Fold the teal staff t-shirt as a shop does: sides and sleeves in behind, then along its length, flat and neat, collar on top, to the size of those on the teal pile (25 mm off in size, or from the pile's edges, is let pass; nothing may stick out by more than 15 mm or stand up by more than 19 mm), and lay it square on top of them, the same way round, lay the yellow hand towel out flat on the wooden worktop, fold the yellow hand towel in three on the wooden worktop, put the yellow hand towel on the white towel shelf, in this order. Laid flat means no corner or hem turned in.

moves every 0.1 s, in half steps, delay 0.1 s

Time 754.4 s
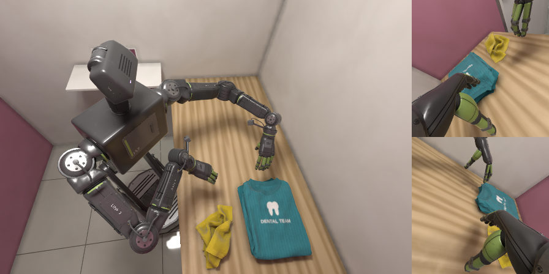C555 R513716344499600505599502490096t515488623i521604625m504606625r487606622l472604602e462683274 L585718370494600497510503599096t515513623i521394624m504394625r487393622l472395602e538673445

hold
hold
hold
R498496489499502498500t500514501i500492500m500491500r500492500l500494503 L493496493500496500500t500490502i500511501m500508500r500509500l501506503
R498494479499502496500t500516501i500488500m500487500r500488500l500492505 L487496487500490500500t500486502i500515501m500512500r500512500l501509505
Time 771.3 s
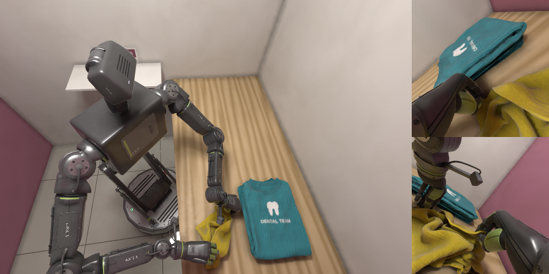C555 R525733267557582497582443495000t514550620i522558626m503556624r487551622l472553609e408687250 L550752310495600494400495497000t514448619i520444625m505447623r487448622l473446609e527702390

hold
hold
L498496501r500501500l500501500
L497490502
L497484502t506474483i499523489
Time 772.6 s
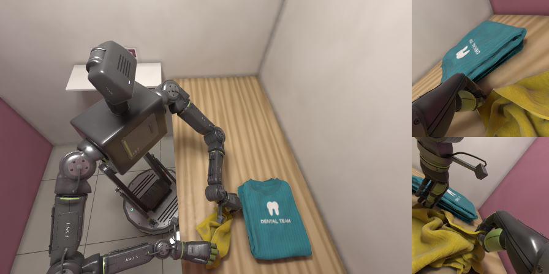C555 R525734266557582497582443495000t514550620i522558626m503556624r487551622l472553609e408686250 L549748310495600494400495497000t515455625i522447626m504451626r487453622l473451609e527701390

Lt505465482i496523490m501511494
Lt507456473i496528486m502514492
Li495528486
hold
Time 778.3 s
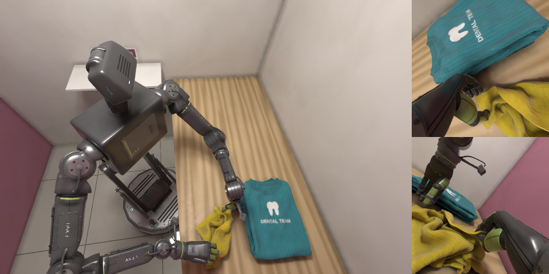C555 R525734266557582497582443495000t514550620i522558626m503556624r487551622l472553609e408686250 L547745311457589485413455480044t515483624i521424625m504424625r488423622l473421609e527701388

hold
L498504501
L498510501
L498512501
L499510503
L498506504
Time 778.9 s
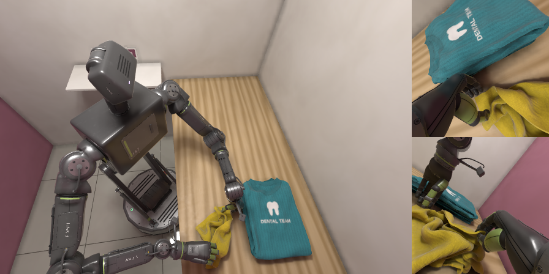C555 R525734266557582497582443495000t514550620i522558626m503556624r487551622l472553609e408686250 L547748311457589485413455480044t515483624i521424625m504424625r488423622l473421609e526701388

L499504503
hold
L498498501
L496498501
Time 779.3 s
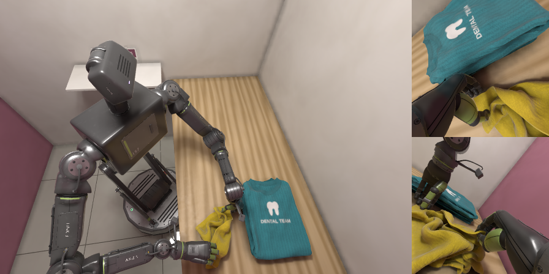C555 R525734266557582497582443495000t514550620i522558626m503556624r487551622l472553609e408686250 L547749311457589485413455480044t515483624i521424625m504424625r488423622l473421609e526702388

L493498500
L491498501
L491498501
L491498501
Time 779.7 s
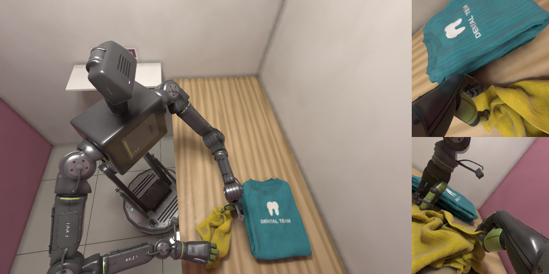C555 R525734266557582497582443495000t514550620i522558626m503556624r487551622l472553609e408686250 L546749310457589485413455480044t515483624i521424625m504424625r488423622l473421609e526702388

L491498501
L491498501
L491498501
L491498501
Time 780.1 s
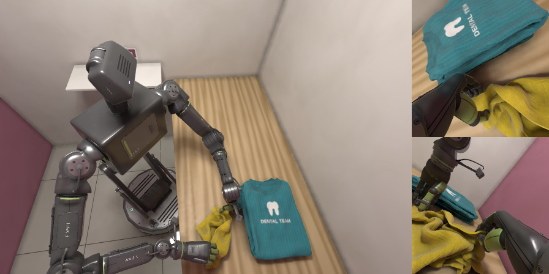C555 R525734266557582497582443495000t514550620i522558626m503556624r487551622l472553609e408686250 L544749310457589485413455480044t515483624i521424625m504424625r488423622l473421609e525703388

L491498501
L493498500
L493498500e503496498
L490498500e507492500
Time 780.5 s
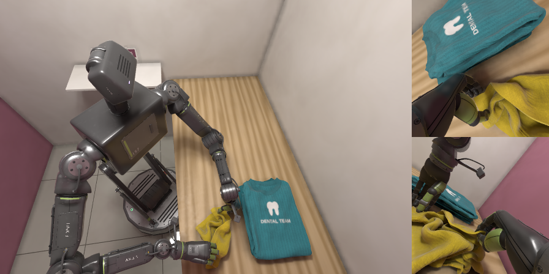C555 R525734266557582497582443495000t514550620i522558626m503556624r487551622l472553609e408687250 L542749310457589485413455480044t515483624i521424625m504424625r488423622l473421609e525703387

L493498500e507492500
hold
hold
L499492503t500503500i500497500m500497500r500497500l500497500
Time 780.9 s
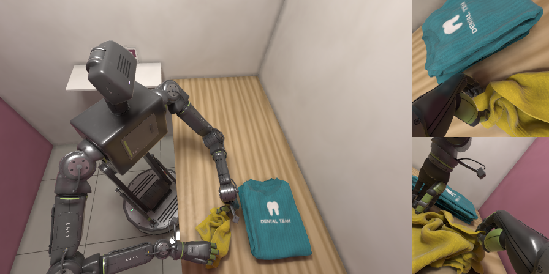C555 R525734266557582497582443495000t514550620i522558626m503556624r487551622l472553609e408686250 L541749309457589485413455480044t515483624i521424625m504424625r488423622l473421609e526702388

L498488504
L497484502m500497500
L497482502500502500500t500505500i500495500m500495500r500495500l500495500
L497482502500504500500t500505500i500495500m500494500r500495500l500497500
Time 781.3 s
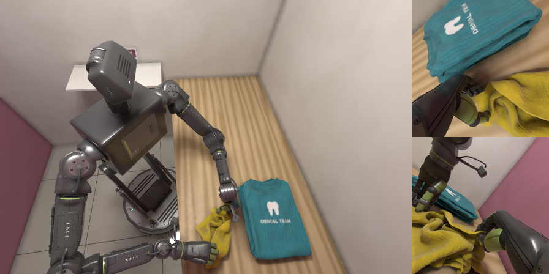C555 R525734266557582497582443495000t514550620i522558626m503556624r487551622l472553609e408686250 L541747309457589485413455480050t515486624i521421625m504421625r488420622l473418609e526701388

L493486505500504500500l500497500
L485490503501504497500m500498500r500498500l500498500
L477492501499506496500
L472494502501506497500
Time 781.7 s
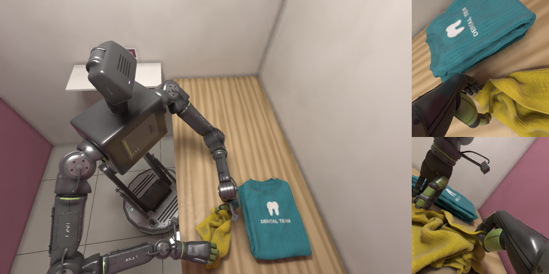C555 R526734266557582497582443495000t514550620i522558626m503556624r487551622l472553609e408686250 L539744309458590487412456483059t515490624i521416625m504416625r488416622l473413609e526702388

L476498504501504497500
L484504501
L491508501500502500500
L493510500
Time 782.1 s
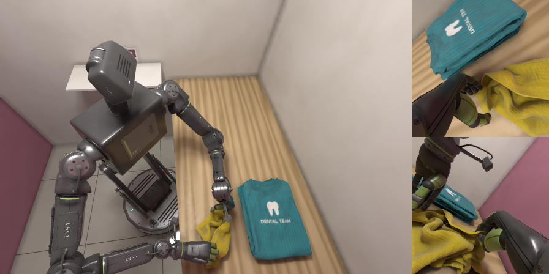C555 R525734266557582497582443495000t514550620i522558626m503556624r487551622l472553609e408686250 L534745309459590488411458486059t515490624i521416625m504416625r488416622l473413609e525703388

L494508502
hold
hold
hold
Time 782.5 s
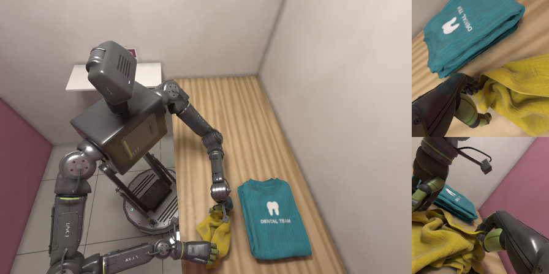C555 R525734266557582497582443495000t514550620i522558626m503556624r487551622l472553609e408686250 L533746309459590488411457486059t515490624i521416625m504416625r488416622l473413609e525703388

hold
L499500503
L499502503
L499502503
L499502503
hold
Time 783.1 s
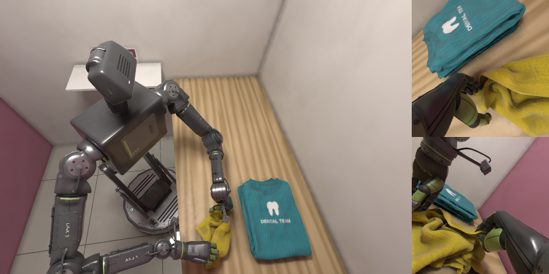C555 R525734266557582497582443495000t514550620i522558626m503556624r487551622l472553609e408686250 L533747309459590488411457486059t515490624i521416625m504416625r488416622l473413609e524704388

L499500503i500499500
L499500503
Lm500499500
L499502503
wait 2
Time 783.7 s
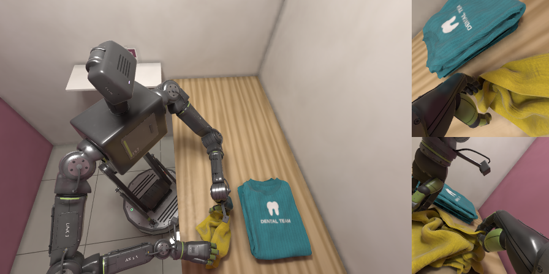C555 R525734266557582497582443495000t514550620i522558626m503556624r487551622l472553609e408686250 L533747309459590488410458486059t515490624i521416625m504416625r488416622l473413609e524704388

Li501499500
hold
Lm500498501
hold
Li500498500
hold
L502500503
L506500505i499499500
L512500507
L512500507
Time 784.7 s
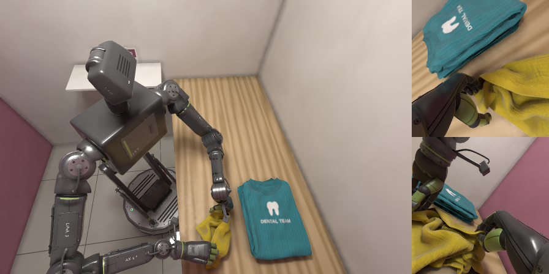C555 R525734266557582497582443495000t514550620i522558626m503556624r487551622l472553609e408687250 L535747310459590489411458486059t515490624i521416625m504417625r488416622l473413609e525703389

L512500507m500497501
L512500507m500496500
L512500507
L512502507
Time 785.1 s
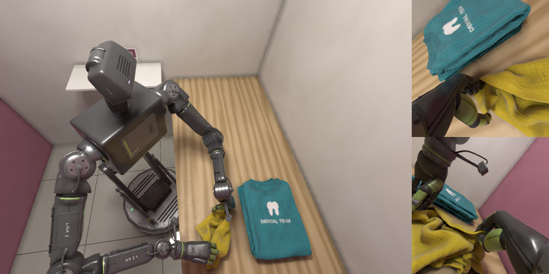C555 R525734266557582497582443495000t514550620i522558626m503556624r487551622l472553609e408687250 L537747311459590488410458486059t515490624i521416625m504416625r488416622l473413609e526703389

L512502507
L510500508m500496501
L511500509
L513500508m500495501r500499500
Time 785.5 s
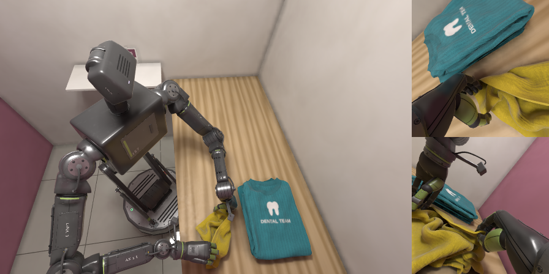C555 R525734266557582497582443495000t514550620i522558626m503556624r487551622l472553609e408687250 L539747312459590488410458486059t515490624i521416625m504416625r488416622l473413609e526703390

L513502508
L512502507
L512500507r499499499
L512500507
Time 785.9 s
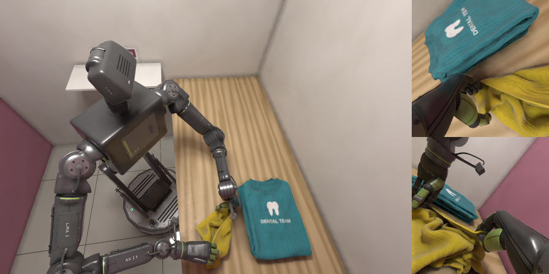C555 R525734266557582497582443495000t514550620i522558626m503556624r487551622l472553609e408687250 L542747312459590488410458486059t515490624i521416625m504416625r488415622l473413609e527702391

L509502506
hold
Lm500495501r500500501
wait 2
L501502504501500497500t500495500i500505500m500503500r501505500l500505500
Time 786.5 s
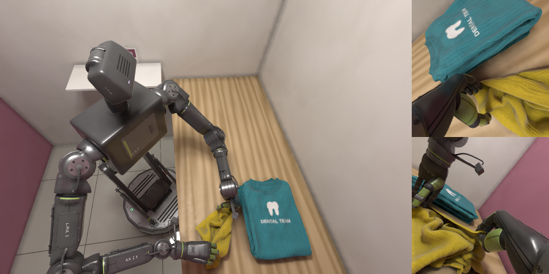C555 R525734266557582497582443495000t514550620i522558626m503556624r487551622l472553609e408687250 L543748313459590488410458486059t515490624i521416625m504416625r487415622l473413609e527702391

L501502504501500494500m500504500
L498502504502500492500t501495500i500502500m500501500r500506500l500506500
L497502502500500490500t501484498i500507499m500504499r500505500l500505500
L497502502501498487500t500497500i500502500m500501500r500505500l500505500
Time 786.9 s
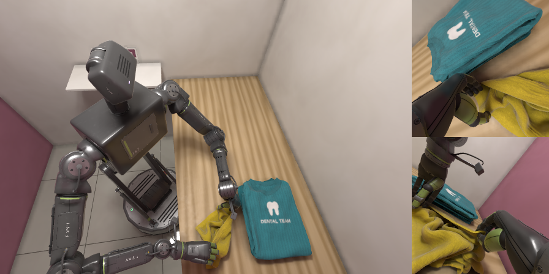C555 R526734266557582497582443495000t514550620i522558626m503556624r487551622l472553609e408687250 L543748313464593489408463486051t515485624i521420625m504420625r488420622l473419609e527702391

L497502502501500484500t501489499i500507499m500504500r500505500l500505500
L497502502501500484500t502479495i500514498m500508499r500505500l500505500
L497502502503500483500t503467489i499520496m500511498r500504500
L498504501503500483500t502475492m500510499r500506500l500505500
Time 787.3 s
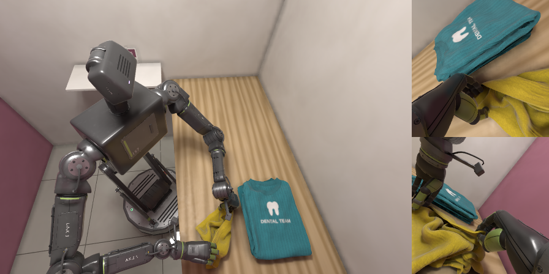C555 R525734266557582497582443495000t514550620i522558626m503556624r487551622l472553609e408686250 L543749313475596491405473485023t516467622i521431624m504427624r488427622l473425609e526703391

L500502500501500484500t500491498i500508499m500508500r500507500l500507500
L499502503501500484500t499503503i500503501m500504501r500508500l500508500
L499502503503500483500t499506504i500502501r500507500l500507500
L499504503503500483500t499507503m500502500r500506500l500506500
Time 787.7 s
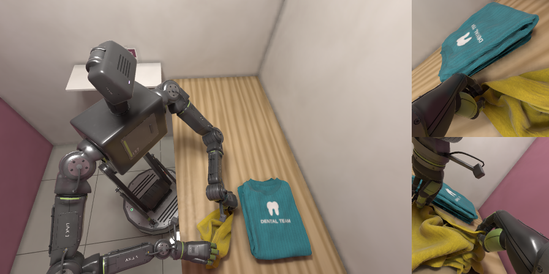C555 R525734266557582497582443495000t514550620i522558626m503556624r487551622l472553609e408686250 L544750313487599493402486485004t517456619i521438624m504435624r488435622l472433609e525704390

L499504503501500484500t499507502r500505500l500505500
L499502503501500484500t499506502i500500501m500501501
L499500503501500487500t499505502i501499501m500500501
L501500502502500492500t500505502i501498501m500499501
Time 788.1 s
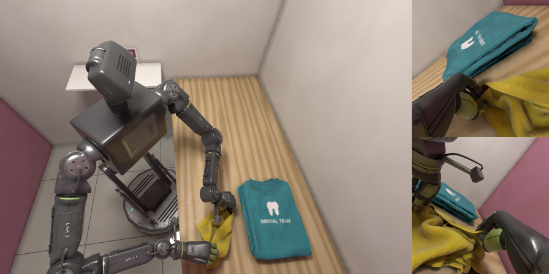C555 R525734266557582497582443495000t514550620i522558626m503556624r487551622l472553609e408686250 L544751313499600494401498485010t515464622i520440624m504438624r488440622l472439609e524704389

L501500502501500494500t500503501m500500501r500502500l500501500
Ll500502500
hold
hold
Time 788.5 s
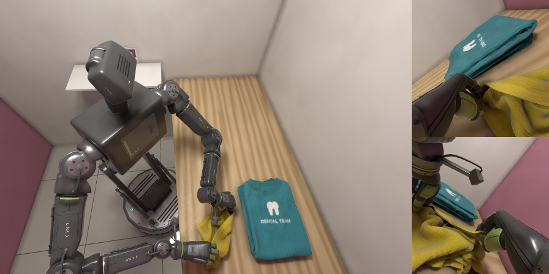C555 R525734266557582497582443495000t514550620i522558626m503556624r487551622l472553609e408687250 L545751313502600495401502485013t515467624i521439625m504438625r488442622l472441609e524704389

L498502501
hold
L499504503
hold
L499504503
Lt500502501
L499506503
hold
Lt500501500r500501500
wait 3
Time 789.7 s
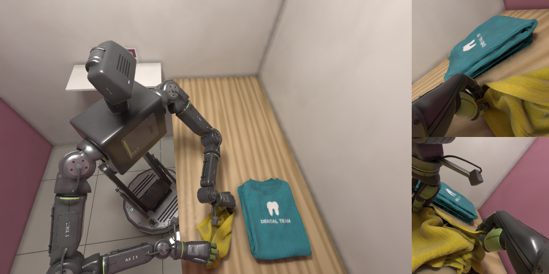C555 R525734266557582497582443495000t514550620i522558626m503556624r487551622l472553609e408687250 L545751313503600495401502485013t515467624i521439625m504439624r488443622l472441609e524704389

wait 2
Lt500496499i500502500m500501500
Lt501488497i499506499m500503500
Lt502480493i499510497m500505498
Ll500501500
Lt503479491i500512496m500506498r500501500l500502500
L497504502
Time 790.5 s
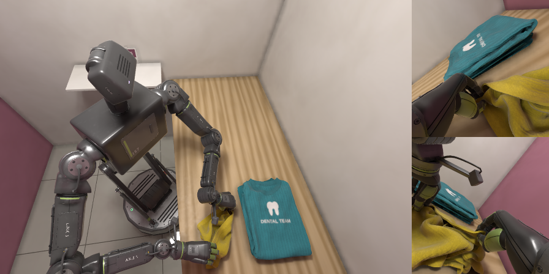C555 R525734266557582497582443495000t514550620i522558626m503556624r487551622l472553609e408687250 L545752313503600495401502485003t515460622i521443624m504441624r488444622l472442609e524704389

L497506502t505470484i499517493m500509497
Lt505468482i498519491m501510496r500502500l500501500
Lt505467480i498520490m501511496l500501500
Lt506467480i501521490m501511496r500502500l500502500
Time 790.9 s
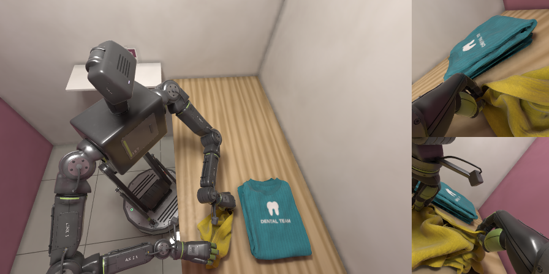C555 R525734266557582497582443495000t514550620i522558626m503556624r487551622l472553609e408687250 L545752313503600495401502485000t517457622i522443625m504442624r488446622l472443609e524705389

Lt506467480
Lm500511496r500501500
Lt505467480i500522490r500501500
hold
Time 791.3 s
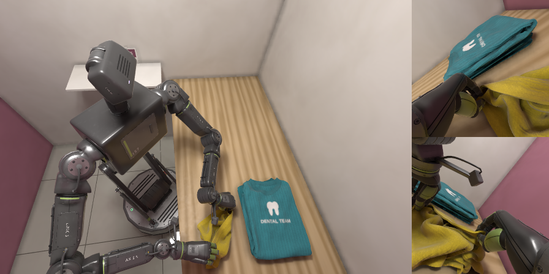C555 R525734266557582497582443495000t514550620i522558626m503556624r487551622l472553609e408687250 L545752313503600495401502485000t515457621i518442625m503444623r488447622l472445609e524705389

Ll501501500
Li500523490r500501500
hold
Lt505467480m502511496l500501500
Li501524489
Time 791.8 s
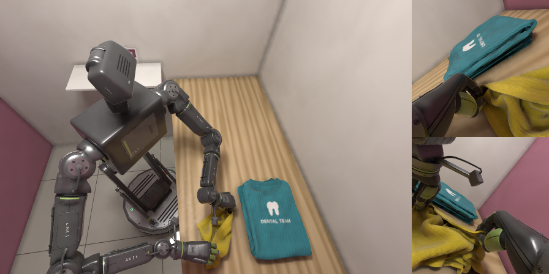C555 R525734266557582497582443495000t514550620i522558626m503556624r487551622l472553609e408687250 L545752313503600495401502485000t515457622i518442625m504444624r488448621l473446609e524705389

hold
Lt505466479r500501500
hold
L498498501500500500500
L497496502
L496492501m500511495
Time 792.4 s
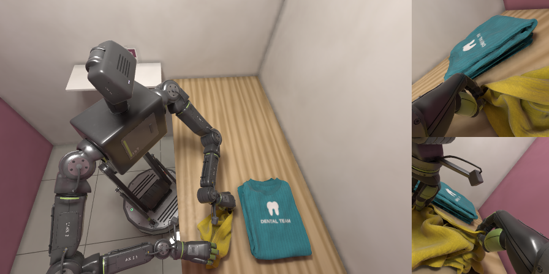C555 R525734266557582497582443495000t514550620i522558626m503556624r487551622l472553609e408687250 L545751313503600495401502485000t517457622i520442625m505444624r488449622l472446609e524704389

L497484502
L497474502l500501500
L498468501
L497466499
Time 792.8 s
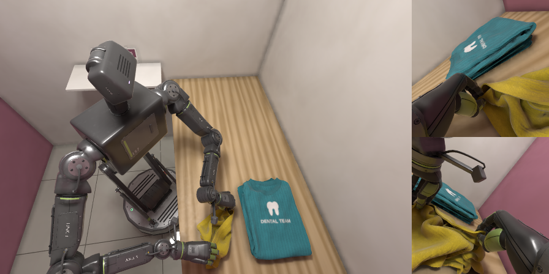C555 R525734266557582497582443495000t514550620i522558626m503556624r487551622l472553609e408686250 L544748313503600495401502485000t517457622i520442625m504445624r488449621l472447609e525704388

L497466499
L498468501
L498472501
L497480502
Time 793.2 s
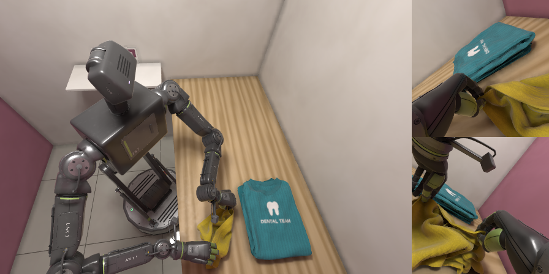C555 R525734266557582497582443495000t514550620i522558626m503556624r487551622l472553609e408686250 L544741312503600495401502485000t517457622i520442625m504445624r488449621l472447609e526702387

hold
L499496503
hold
hold
hold
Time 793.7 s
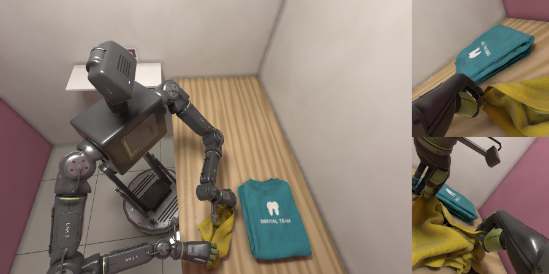C555 R525734266557582497582443495000t514550620i522558626m503556624r487551622l472553609e408686250 L543739312503600495401502485000t517457622i520442625m504445624r488449621l472447609e526702387

hold
R499496503500502500500 L499498503499502498500
L499496503499508498500
R499496503501504502500 L499492503501512497500
R499492503501506502500 L498488501499516496500
R498488501501508502500 L498484501498520494500e517488518
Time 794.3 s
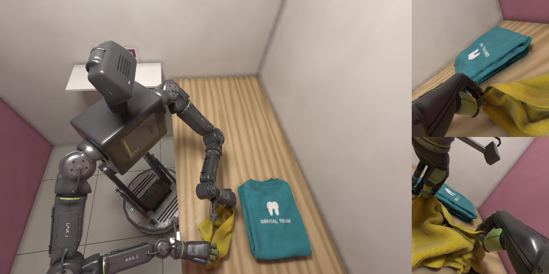C555 R525733266557582496582443492000t514550620i522558626m503556624r487551622l472553609e408686250 L543738312505600495400504493000t517457622i520442625m504445624r488449621l472447609e527701389

R499484498502508503500 L498478504497522492500
R500480500502508503500 L498474504497522492500
R498476501501510504500 L499472503500524493500
R498472501501510504500 L499468503500524493500
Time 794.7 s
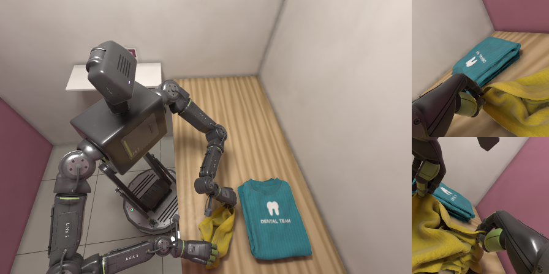C555 R525730266555584494583445487000t514550620i522558626m503556624r487551622l472553609e409683248 L543734312509599492401509508000t517456622i520442625m504445624r488449621l472447609e531698394

R498472501502508503500 L498464501498524494500
R497470499502508503500 L499462503498524494500
R499466498502510503500 L499462503497524492500
R498464501502510503500 L499460503499524491500i499525489
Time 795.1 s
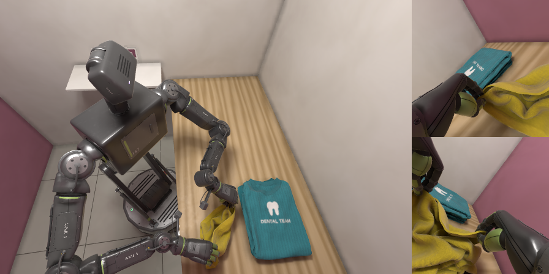C555 R525724265552585492583448480000t514550620i522558626m503556624r487551622l472553609e410679247 L544726312512599490404514526000t517456622i520442625m504446624r488449621l472447609e535695398

R498464501502508503500 L499458503500522493500t504466479
R498462501501506502500 L498456501497522492500e518474516
R497458499499504503500 L501454502496520491500t503465479m501510495r500501500e520472518
R499450498499500503500 L501448502496518491500i497525488l500501500
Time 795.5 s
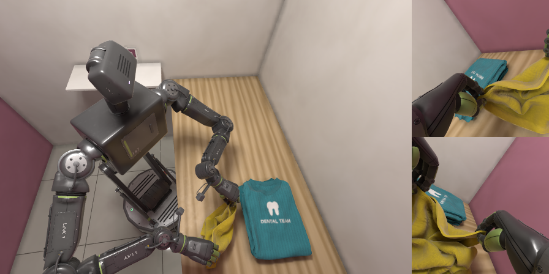C555 R524716265550586490583450475000t514550620i522558626m503556624r487551622l472553609e411675245 L544717312517598486411521541000t518456622i523442626m504446624r488449621l472447609e538690402

R499442498501496502500e501456487 L501442502493516490500
R496434498501494502500 L501436502493514490500t503465478i497526488m500511495r500501500
R496428498499494503500 L504430502493514490500
R496426498501494504500 L504428502492514488500
